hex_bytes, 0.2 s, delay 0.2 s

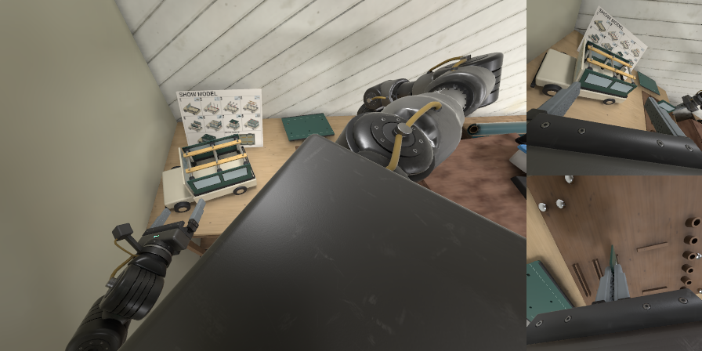R 409 657 565, 0 100 0, 7 0 -100, 3. L -223 472 190, 7 38 92, 93 -36 8, 110. Base. Head -52 57. Camera 789, 0 84 54, 100 0 0

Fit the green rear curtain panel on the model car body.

6907EC7517F080069DFF4800800800800800800000800800800800800
